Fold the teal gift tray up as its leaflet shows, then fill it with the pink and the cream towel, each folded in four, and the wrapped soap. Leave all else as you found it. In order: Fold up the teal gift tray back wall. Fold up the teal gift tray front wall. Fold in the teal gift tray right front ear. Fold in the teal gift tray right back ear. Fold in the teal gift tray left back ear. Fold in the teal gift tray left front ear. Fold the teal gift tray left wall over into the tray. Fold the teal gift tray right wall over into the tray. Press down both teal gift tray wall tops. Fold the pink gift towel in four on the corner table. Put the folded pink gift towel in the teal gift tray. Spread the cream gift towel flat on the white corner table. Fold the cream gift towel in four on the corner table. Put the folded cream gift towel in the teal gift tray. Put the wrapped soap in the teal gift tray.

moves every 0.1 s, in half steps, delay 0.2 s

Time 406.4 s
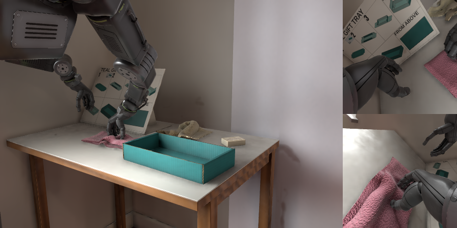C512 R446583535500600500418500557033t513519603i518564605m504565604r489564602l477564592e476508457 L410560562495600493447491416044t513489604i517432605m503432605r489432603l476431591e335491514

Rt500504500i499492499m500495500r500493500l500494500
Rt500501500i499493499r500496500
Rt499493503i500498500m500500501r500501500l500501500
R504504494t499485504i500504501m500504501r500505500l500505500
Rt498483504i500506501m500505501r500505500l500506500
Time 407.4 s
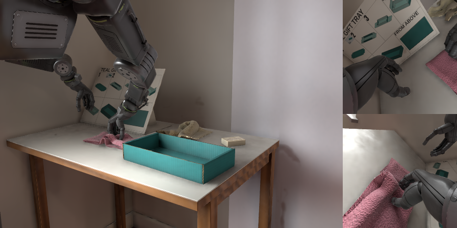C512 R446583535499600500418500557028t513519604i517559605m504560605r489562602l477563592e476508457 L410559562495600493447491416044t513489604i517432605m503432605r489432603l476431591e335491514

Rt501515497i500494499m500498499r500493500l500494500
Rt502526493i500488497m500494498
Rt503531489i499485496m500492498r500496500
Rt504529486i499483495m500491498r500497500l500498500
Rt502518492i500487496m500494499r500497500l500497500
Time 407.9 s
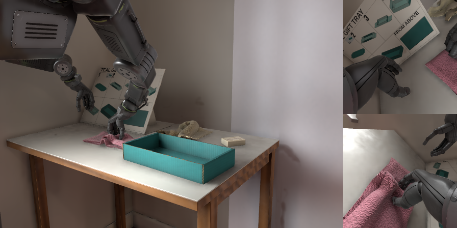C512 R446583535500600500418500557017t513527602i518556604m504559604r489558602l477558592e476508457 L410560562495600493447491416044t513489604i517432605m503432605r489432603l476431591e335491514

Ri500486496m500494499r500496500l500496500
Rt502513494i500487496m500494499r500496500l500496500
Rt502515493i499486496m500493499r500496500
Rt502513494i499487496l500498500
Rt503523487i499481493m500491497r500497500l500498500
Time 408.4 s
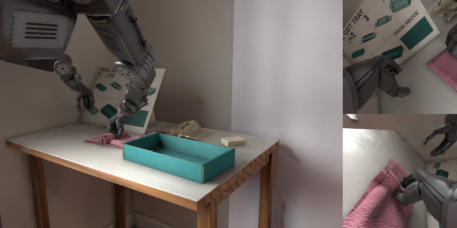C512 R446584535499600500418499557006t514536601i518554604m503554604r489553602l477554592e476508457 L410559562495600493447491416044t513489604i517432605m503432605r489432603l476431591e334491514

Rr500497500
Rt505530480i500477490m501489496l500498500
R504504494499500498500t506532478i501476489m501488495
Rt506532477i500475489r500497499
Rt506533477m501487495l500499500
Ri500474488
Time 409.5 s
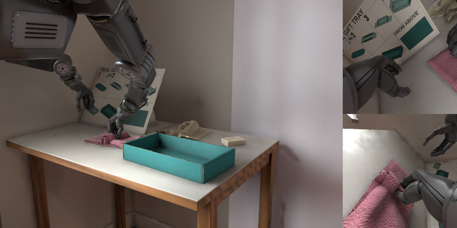C512 R446583534500600500418500557003t513537601i517553605m502552605r489548603l477548592e476508457 L410559562495600493447491416044t513489604i517432605m503432605r489432603l476431591e334491514

hold
Rl500499500
Rm501485494
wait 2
R504502494t506535474i499472486r500497499
R504496494
R504486494
R503474492m501485493
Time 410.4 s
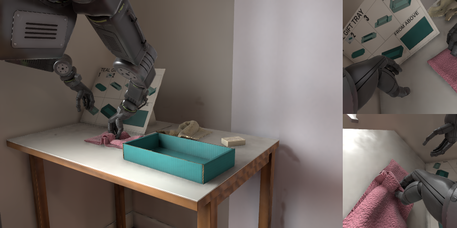C512 R446583535500600500418500557003t513536601i517553605m503552605r490547603l477547592e476508457 L410560562495600493447491416044t513489604i517432605m503432605r489432603l476431591e335491514

R501458493l500499500
R503448492
R502442490t505535474e549474498
R501440488
R502440486
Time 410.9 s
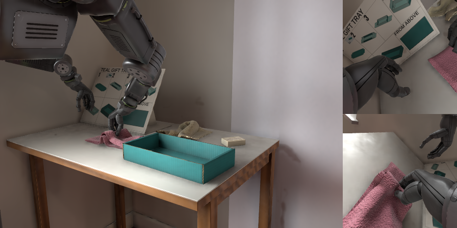C512 R447578534500600500418500557003t515537601i519553606m505552606r489546602l477546592e483507456 L410560563495600493447491416044t513489604i517432605m503432605r489432603l476431591e334491514

R503442483i497471486r500498500
R505442482
R504442481
R506444478502500504500
R507446477503502507500m499484492
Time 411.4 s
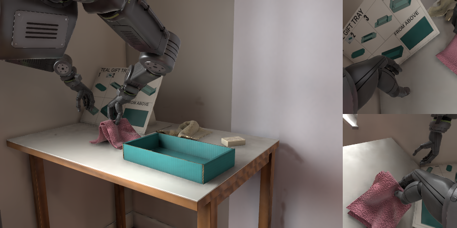C512 R447567532500600500418500557003t515537602i519553606m505552606r489545603l477546592e493502454 L410560563495600493447491416044t513489604i517432605m503432605r489432603l476431591e334491514

R510450474507502510500
R513452470508504514500
R516456467512504517500t505536474
R520458465513506518500e554500454
R520464465512506517500i497470485l500499500
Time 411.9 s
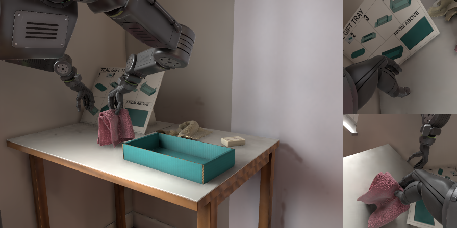C512 R448556528496600503419495558003t514537602i519553606m504552606r489545603l477546592e503499450 L410560563495600493447491416044t513489604i517432605m503432605r489432603l476431591e334491514

R517468469509504516500r500498499
R513476475508502512500t506535473
R507484482i497469484m500483491
R506492489
Rr501498500
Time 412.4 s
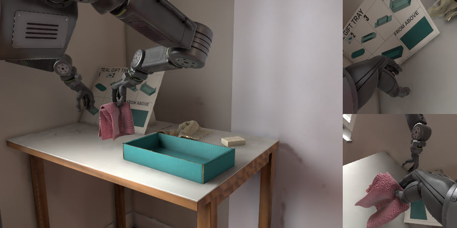C512 R452549523486598511422482560002t514538602i519554607m504552606r489545603l477545592e512499441 L410560563495600493447491416044t513489604i517432605m503432605r489432603l476431591e334491514

R503498497501500502500m504484492l500499500
Rt506536473
hold
Rr500498499
Ri497468484
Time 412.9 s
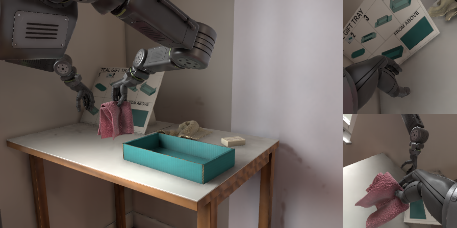C512 R452548521484598512422480559001t515538602i519554607m502551606r489545603l477544592e513499439 L410560563495600493447491416044t513489604i517432605m503432605r489432603l476431591e334491514

R498498496
Rr500498499
hold
hold
hold
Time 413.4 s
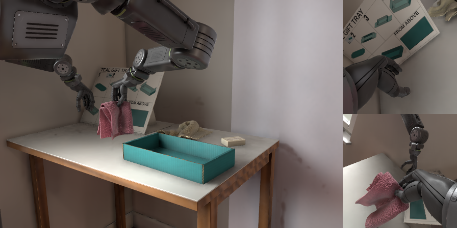C512 R452548521483598512422480559001t515539602i519554607m502551606r489544603l477544592e513499439 L410560563495600493447491416044t513489604i517432605m503432605r489432603l476431591e334491514

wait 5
R503498497
R504498494
R509498490501502502500
R513500485503502503500
R517500479503502503500
R522500475504502505500
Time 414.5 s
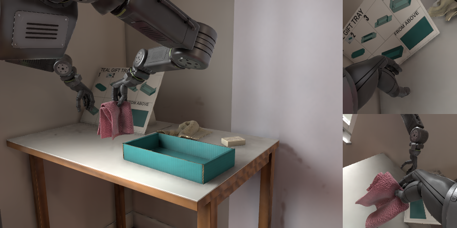C512 R452548521483598512422480559001t515539602i519554607m502551606r489544603l477544592e514499439 L410560563495600493447491416044t513489604i517432605m503432605r489432603l476431591e334491514

R526502471504504505500
R531504467505504507500
R535504465505504507500
R538506461505504507500
R540506462505504507500
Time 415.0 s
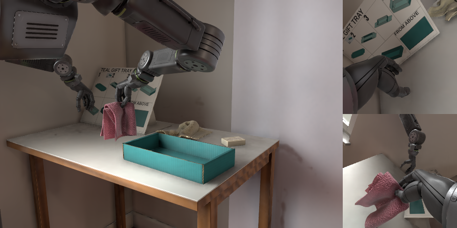C512 R457549517481597515424476560001t515539602i519554607m503551606r489544603l477544592e518501433 L410560563495600493447491416044t513489604i517432605m503432605r489432603l476431591e334491514

R540508462506504508500
R538510463505502507500
R539512465505502507500
R537514466505500507500m502483492e514506457
R539516465505500507500
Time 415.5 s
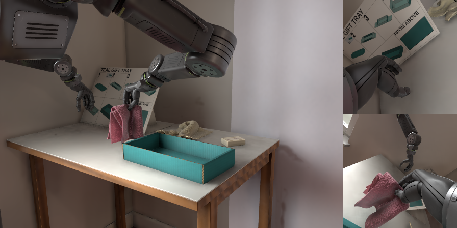C512 R463550511477595519427470561001t515539602i519554607m503551606r489544603l477544592e522503422 L410560563495600493447491416044t513489604i517432605m503432605r489432603l476431591e334491514

R540518467505500507500
R538520468504500505500
R538524468504500505500
R536524469504500505500
R535526469504500505500
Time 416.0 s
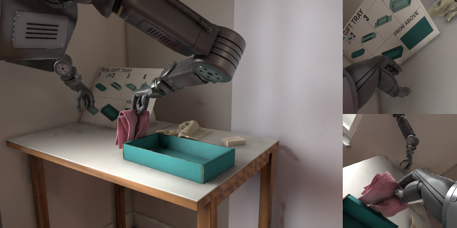C512 R472554504473594523428465560001t517539602i520554607m508551607r489543602l477544592e524505413 L410560563495600493447491416044t513489604i517432605m503432605r489432603l476431591e334491514

R533528470504500505500
R533530470504500505500
R531532471502500505500
R531532471502500505500
R534534472504500505500
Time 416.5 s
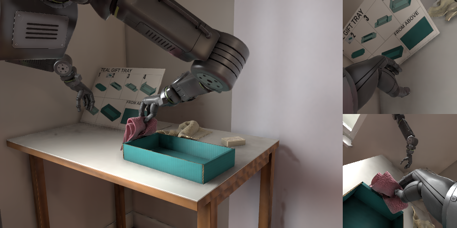C512 R479559498470592525430461559001t517539602i520554607m508551607r489543602l477544592e524508405 L410560563495600493447491416044t513489604i517432605m503432605r489432603l476431591e334491514

R534534472
R532534473503500503500
R532532473
R529532472503500503500
R530532474503500503500
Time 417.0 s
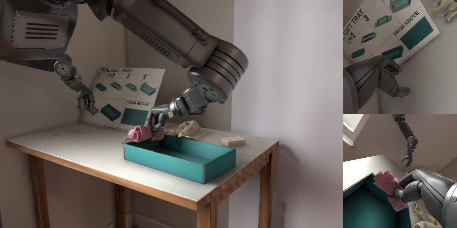C512 R485566493467590527431457558001t517539602i520554607m508552607r489543602l477544592e522512400 L410560562495600493447491416044t513489604i517432605m503432605r489432603l476431591e334491514

R528530474503500503500
R524528476502500504500
R523524479e496506495
R519522483501500502500e497504497
R516516486e497502499
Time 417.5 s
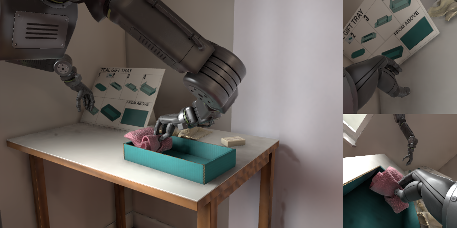C512 R491572488465589529432455557001t517540602i520554607m508552607r489543602l477544592e520515397 L410560562495600493447491416044t513489604i517432605m503432605r489432603l476431591e334491514

R511512491e496502502
R506506493
hold
hold
R501500497
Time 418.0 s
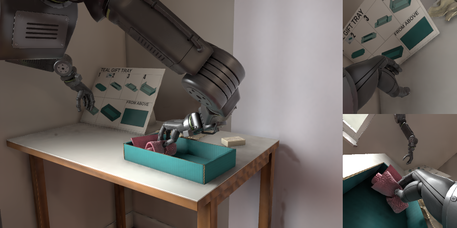C512 R494576486464589529432454557001t517540602i520554607m508552607r489543602l477544592e519515396 L410559563495600493447491416044t513489604i517432605m503432605r489432603l476431591e334491514

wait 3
R503498497
R506496493
R510496489
R516496486
R519496483
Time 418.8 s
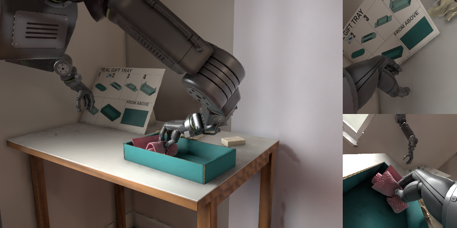C512 R495576485464589529432454557001t517540602i520554607m508552607r489543602l477544592e519515396 L410560563495600493447491416044t513489604i517432605m503432605r489432603l476431591e334491514

R521498482
R521500482501500502500
R522502481
R522504481
R521506482
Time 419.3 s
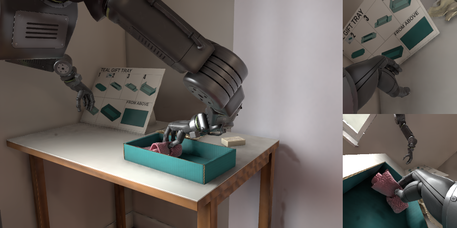C512 R498575482464589529432454557001t517540602i520554607m508552607r489543602l477544592e520514394 L410560562495600493447491416044t513489604i517432605m503432605r489432603l476431591e334491514

R515506485
R510506489
R508502492
hold
R501500497
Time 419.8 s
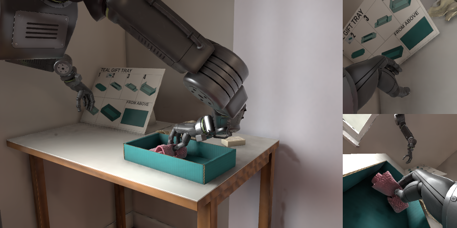C512 R502577479464588530432453557001t517540602i520554607m508552607r489543602l477544592e520514392 L410560562495600493447491416044t513489604i517432605m503432605r489432603l476431591e334491514

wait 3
R499498498
hold
R499492498499500498500
R497486499
R496474502498500495500
R493464503495500493500
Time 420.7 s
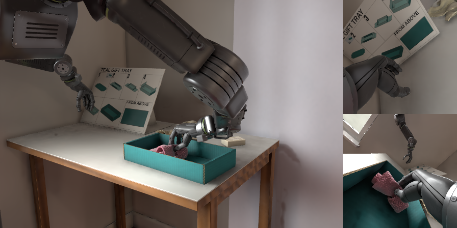C512 R502577479464589529432453557001t517540602i520554607m508552607r489543602l477544592e520514392 L410560562495600493447491416044t513489604i517432605m503432605r489432603l476431591e334491514

R488450508494500492500e528462494
R483438510491500491500e531456497
R478432514491500489500
R475428518491500489500
R469428523491500491500r500499500
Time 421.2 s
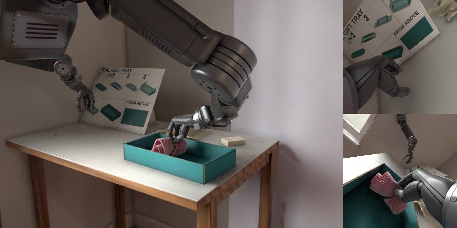C512 R501570480468591526430459558001t517539602i520554607m508552607r489543602l477544592e524509391 L410560562495600493447491416044t513489604i517432605m503432605r489432603l476431591e334491514

R464428527492500492500
R457430532492500492500
R454432534494500492500
R451442537494500492500
R447450539494500492500
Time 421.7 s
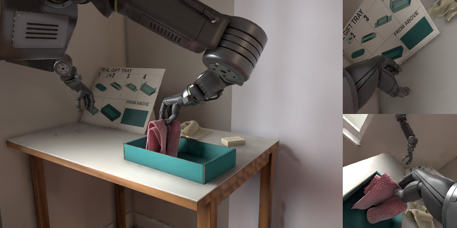C512 R495556485475595520428467561001t517539602i520554607m508551607r489543603l477544592e529501393 L410560562495600493447491416044t513489604i517432605m503432605r489432603l476431591e334491514

R444462542495500493500
R442474543
R440482546e493498562
R436488548e487502565
R435490551
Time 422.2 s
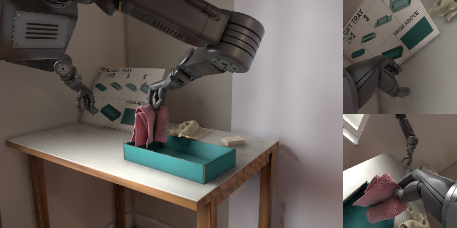C512 R485547493480596516426474562001t517539602i520554607m508551607r489543602l477544592e529499402 L410560562495600493447491416044t513489604i517432605m503432605r489432603l476431591e334491514

R434492549
R441496544501500502500
R447502539504502505500
R460516529508502508500
R472528521509500509500
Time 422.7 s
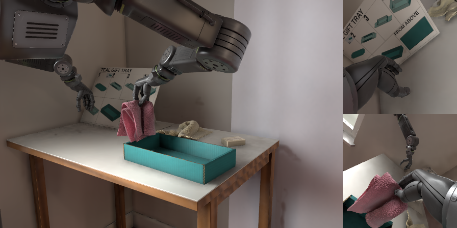C512 R473545503480597516426474562001t517539602i520554607m508551607r489543602l477544592e526500415 L410560563495600493447491416044t513489604i517432605m503432605r489432603l476431591e334491514

R482530513509500509500
R488524508
hold
Rm496483491
hold
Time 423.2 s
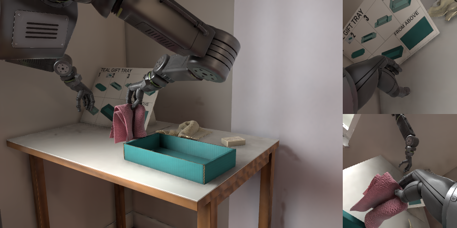C512 R466549508474594521428467561001t517539602i520554607m508551607r489543602l477544592e522505418 L410560563495600493447491416044t513489604i517432605m503432605r489432603l476431591e334491514

Rr500499500
Ri497467483l500499500
hold
hold
hold
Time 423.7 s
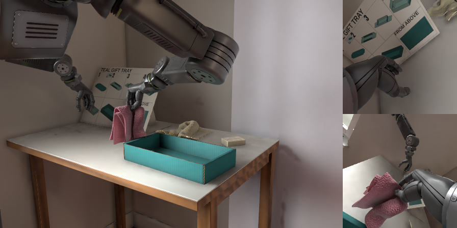C512 R466550509474594521428467561000t515539602i519554607m500548605r489542603l477544592e522506418 L410560563495600493447491416044t513489604i517432605m503432605r489432603l476431591e334491514

hold
hold
R503500497
R504502494501500502500
R509504491503500503500
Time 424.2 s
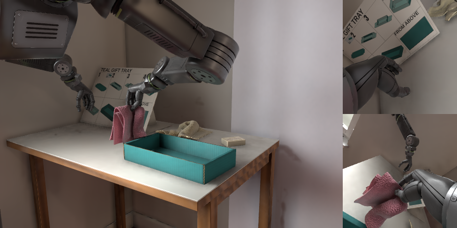C512 R466550508474594521428467561000t515539602i519554607m500548605r489542603l477543592e522506418 L410560563495600493447491416044t513489604i517432605m503432605r489432603l476431591e334491514

R512506488
R517510484504500505500
R522514480504500505500
R526518475505500507500
R530522474506500508500
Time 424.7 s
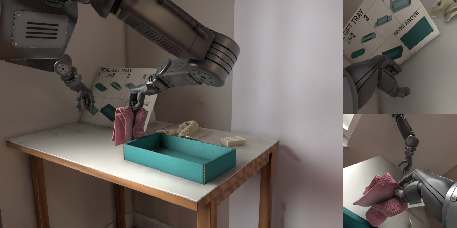C512 R467551508473594522428465560000t515539602i519554607m500548605r489542603l477543592e522507416 L410560563495600493447491416044t513489604i517432605m503432605r489432603l476431591e334491514

R532524473508500508500t505535473
R532526473508500508500
R532526473506500508500
R530526474506500508500
R530528474505502507500
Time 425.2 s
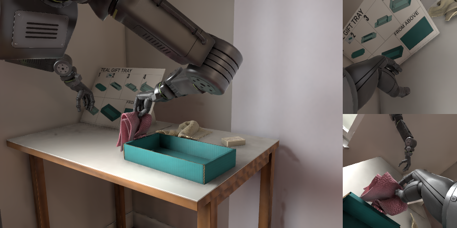C512 R473555503469591526430459559000t516540602i519554607m500548605r489542603l477543592e521511409 L410560563495600493447491416044t513489604i517432605m503432605r489432603l476431591e334491514

R528530474504502505500
R528532474504500505500
R528532474504500505500
R526532475505500507500
R525534478504500505500e490514487
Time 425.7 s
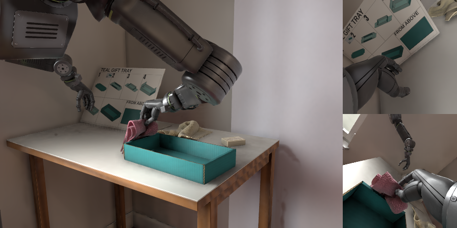C512 R478561498464589529432454557000t516540602i519554607m500548605r489542603l477543592e519514403 L410560563495600493447491416044t513489604i517432605m503432605r489432603l476431591e334491514

R523536479504500505500e489514490
R522538480503500503500e489514494
R522538480503500503500e487516495
R522538480503500503500
R522538480
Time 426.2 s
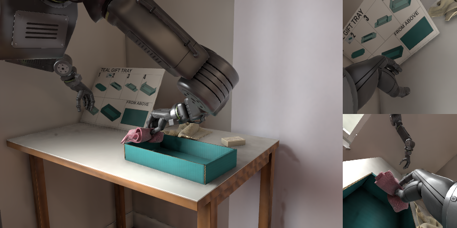C512 R484568494461586532434449556000t516540602i519554607m500548605r489542603l477543592e517518400 L410560562495600493447491416044t513489604i517432605m503432605r489432603l476431591e334491514

R522538481
R522536481i497466483
R522536480
R522528480r501499499
R523522479m504486493
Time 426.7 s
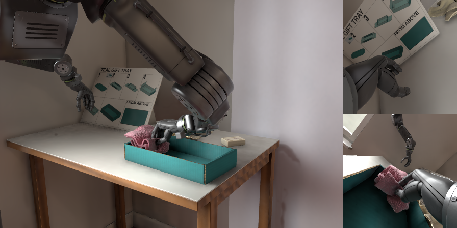C512 R488576490460585533435448555000t516540602i519554607m500548605r489542603l477543592e514521399 L410560562495600493447491416044t513489604i517432605m503432605r489432603l476431591e334491514

R522514480
R521510482r500499500
R516506486500500500500
R510506489
R508504492
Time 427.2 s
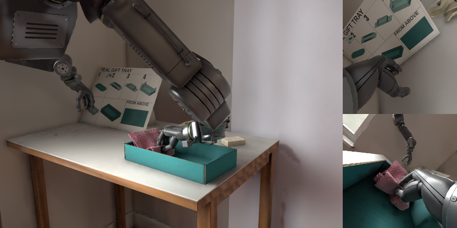C512 R492580487460585534435447555000t516540602i519555607m500548605r490542602l477543592e513521398 L410560562495600493447491416044t513489604i517432605m503432605r489432603l476431591e334491514

hold
hold
hold
hold
hold
hold
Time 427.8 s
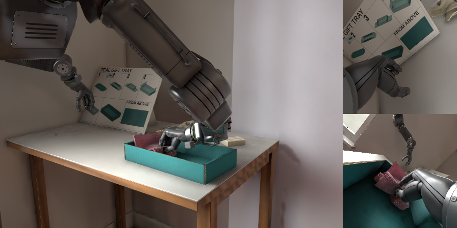C512 R494581486459585534435447554000t516540602i519555607m500548606r489542603l477543592e513521397 L410560562495600493447491416044t513489604i517432605m503432605r489432603l476431591e334491514

hold
R498502501
R493502503497500497500
R488500508496500495500
R485498511495500493500
R480496513495500493500t504535473
R478496514495500493500
R480498513r500499500l500499500
R483498512496500495500i497467484
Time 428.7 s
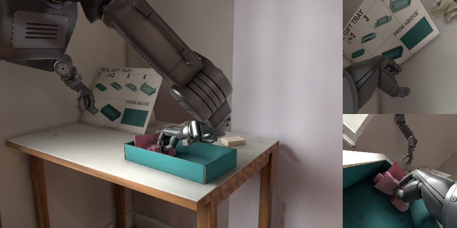C512 R492580487461587532434450556000t516540602i519554607m500547605r489541602l477543592e514521398 L410559562495600493447491416044t513489604i517432605m503432605r489432603l476431591e335491514

R490496507496500495500t502527483i498472488m504489495r500501500l499501500e510490509
R495494502495500493500t499508496i499484494m503495497r500505500l499505500e513486505
R499494498494500492500t497490502i499495498m502503499r500508500l499508500
R500494496494500492500t496490502i499493498m501501499r500506500l500506500
R503494497494500492500t496485502i499498498m502506500r500508500l500507500
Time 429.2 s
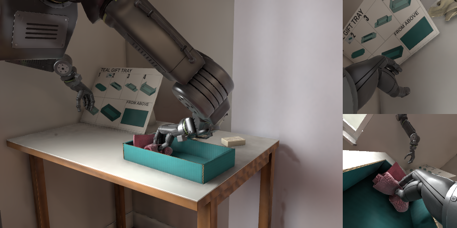C512 R490580489465589529432454557000t516540602i518555607m502548606r489543602l477544592e515520399 L410560562495600493447491416044t513489604i517432605m503432605r489432603l476431591e334491514

R503494497494500492500t497489501i500498498m501503500r500504500
R503494497492500492500t497487500i500504498m501507500r500507500l500507500
R503494497492500492500t499495500i500503499m500503500r500503500l500504500
R502494495494500492500t501497500i500508500m500506500r500506500l500506500
R502492495494500492500i500506501l500505500
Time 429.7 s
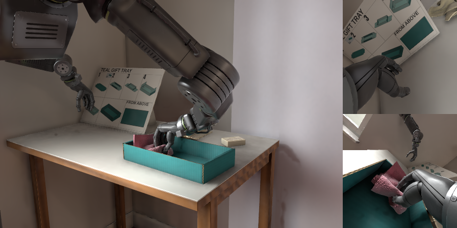C512 R490579489470592525429461559018t512522604i518552604m504553605r489553603l477554592e518517399 L410560563495600493447491416044t513489604i517432605m503432605r489432603l476431591e334491514

R502488495494500492500t501500500i500504501
R501482497494500492500t500499500r500502500l500502500
R499472498491500491500
R499464498488500488500i500501500m500501500r500502500l500501500
R500456500486500484500t500499500l500501500
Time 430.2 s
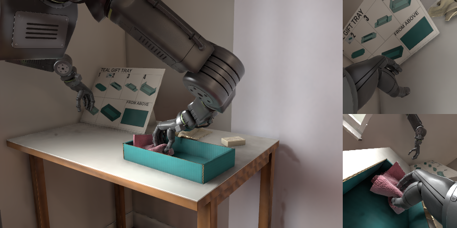C512 R491577488475595521428468561027t513519604i518559605m504559605r489559603l477561592e520514399 L410560562495600493447491416044t513489604i517432605m503432605r489432603l476431591e334491514

R500452500486500482500t500498500i500502500m500502500l500502500
R496448502486500482500
R493446503486500482500t500498500i500502500m500502500r500502500l500502500
R484446509486500484500e519460529
R480446513486500484500
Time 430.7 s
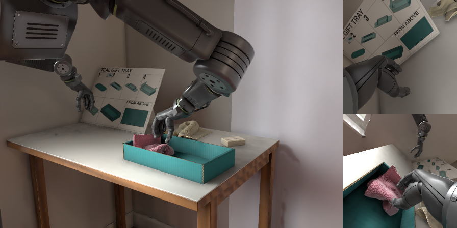C512 R491569488485598512425481563031t512518604i518561605m504561605r489561603l477563592e525507400 L410560562495600493447491416044t513489604i517432605m503432605r489432603l476431591e334491514

R479454516490500487500
R482464513491500491500
R488478508
hold
hold
